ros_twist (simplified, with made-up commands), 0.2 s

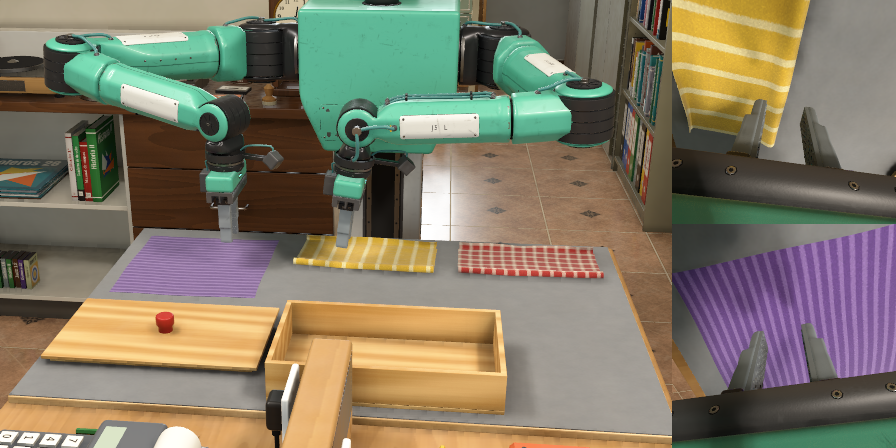R 484 -235 75, -1 0 -100, 100 -1 -1, 33. L 486 -29 76, -1 -12 -99, 100 -1 -1, 33. Base. Camera 2014 151 711, -92 -12 -37, -12 99 0

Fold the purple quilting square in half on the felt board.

right_twist: {linear: {x: 0.154, y: -0.180, z: -0.003}, angular: {x: -0.01, y: -0.01, z: 0.04}}
right_gripper: {position: 0.033}
left_twist: {linear: {x: 0.147, y: -0.177, z: -0.002}, angular: {x: -0.12, y: 0.01, z: 0.02}}
left_gripper: {position: 0.033}
cmd_vel: {linear: {x: 0.000, y: 0.000}, angular: {z: 0.00}}
